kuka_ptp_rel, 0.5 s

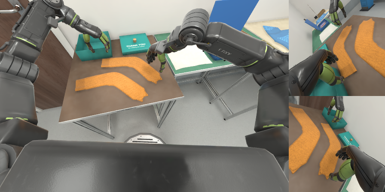R joints 86 37 -72 115 -109 74 -143, 458 -38 91, 1 1 -100, 75 66 2, 63, tips 14 8 125, 21 86 125, 4 86 125, -12 86 122, -28 90 109. L joints 83 41 -60 57 106 -92 -63, 573 265 89, 0 -1 -100, -14 99 -1, 59, tips 15 -10 124, 21 -84 126, 4 -84 125, -12 -85 122, -27 -83 111. Torso joints 264. Base. Camera 90 3 416, 51 2 -86, 3 -100 0

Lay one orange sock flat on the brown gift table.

R: PTP_REL {A1 -5.67, A2 2.24, A3 -2.95, A4 2.71, A5 -5.75, A6 -4.29, A7 0.02}
R: GRIP(63.1)
L: PTP_REL {A1 -6.51, A2 1.85, A3 0.63, A4 4.16, A5 -0.75, A6 4.39, A7 -1.55}
L: GRIP(58.5)
